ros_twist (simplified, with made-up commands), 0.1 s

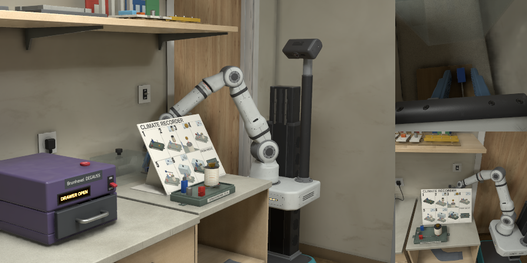R 552 -320 29, 46 -11 -88, -4 -99 10, 36. Camera 2297 1236 555, -80 -58 -15, -59 81 0

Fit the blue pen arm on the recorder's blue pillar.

twist: {linear: {x: -0.002, y: -0.004, z: -0.005}, angular: {x: 0.03, y: -0.03, z: 0.00}}
gripper: {position: 0.036}
